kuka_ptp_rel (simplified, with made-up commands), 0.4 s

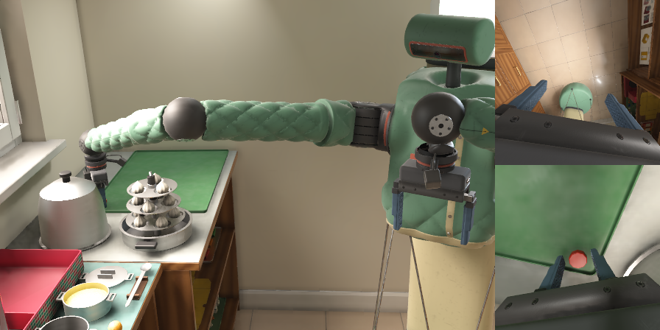R joints 104 32 106 78 -108 -70 -70, 420 -1030 24, 0 0 -100, 57 82 0, 50. L joints 112 43 -91 110 110 -97 69, 686 132 323, 0 0 -100, 0 -100 0, 110. Torso joints 529. Base. Camera 1647 388 830, -77 -52 -36, -54 84 -5

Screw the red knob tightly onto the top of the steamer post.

R: PTP_REL {A1 -0.08, A2 -0.06, A3 0.02, A4 -0.03, A5 -0.01, A6 -0.06, A7 0.09}
R: GRIP(1.5)
